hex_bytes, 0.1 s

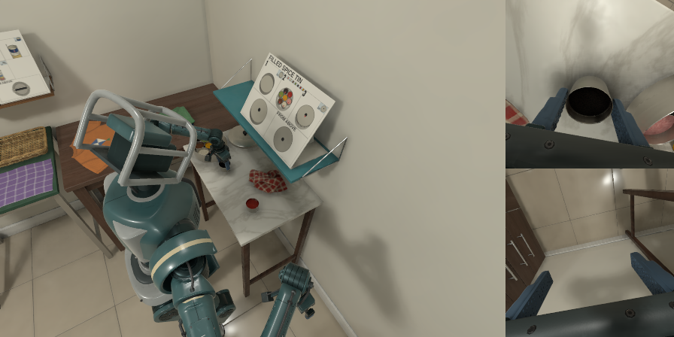R 142 880 265, 14 99 9, -51 0 86, 110. L -144 1044 978, 11 99 9, -66 1 75, 61. Base. Camera 1084, 1 74 67, 100 -1 0

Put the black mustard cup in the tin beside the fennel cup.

8008008008008008000007FB7FF7DB8008008007EA800800800
